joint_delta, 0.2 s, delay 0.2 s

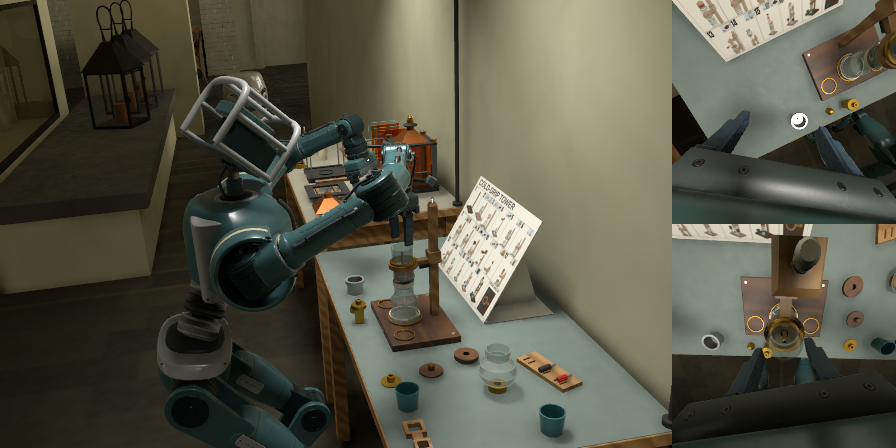R joints 119 12 -99 89 117 -88 58, 423 10 248, 2 -1 -100, 28 -96 2, 56. L joints 106 69 -76 116 105 -99 13, 400 277 269, 20 -15 -97, -61 -79 0, 92. Torso joints 252. Base. Camera 49 -1575 897, 12 93 -35, 99 -16 -7

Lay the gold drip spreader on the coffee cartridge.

R535609496612515495501482 B500500500
